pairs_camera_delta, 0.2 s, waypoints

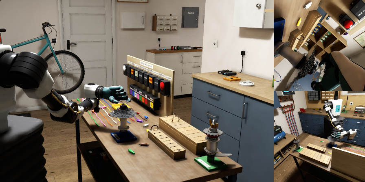R -67 49 1370, 39 23 -89, 92 -9 38, 32, tips 15 14 125, 15 78 126, 6 43 71, -9 41 63, -21 39 57. Base. Camera 581, 1 -97 -25

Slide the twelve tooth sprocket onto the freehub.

position x=+1 y=+10 z=+2 rotation rx=+0.1 ry=+0.1 rz=+0.2 grip=-4 thumb thumb_x=+0 thumb_y=+2 thumb_z=+0 index index_x=+0 index_y=-2 index_z=+0 middle middle_x=+0 middle_y=+0 middle_z=+0 ring ring_x=+0 ring_y=+0 ring_z=+0 little little_x=+0 little_y=+0 little_z=+0
